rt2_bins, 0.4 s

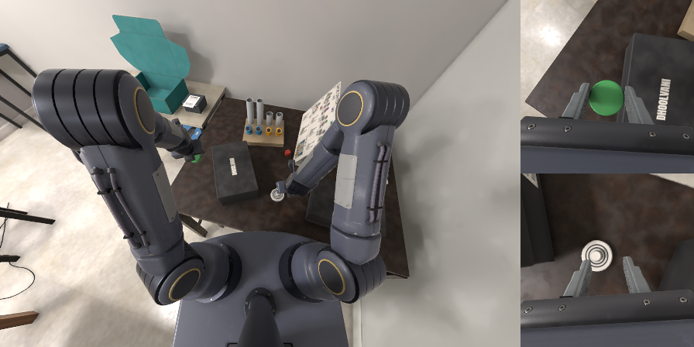R 401 -118 124, 40 5 -92, 14 -99 0, 44. L 494 284 250, 41 11 -91, 27 -96 0, 48. Base. Head 0 59. Camera 41 0 847, 52 0 -86, 0 -100 0

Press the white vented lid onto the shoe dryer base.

0 127 144 95 128 124 154 153 99 108 185 128 128 128 148 128 128 128 128 128
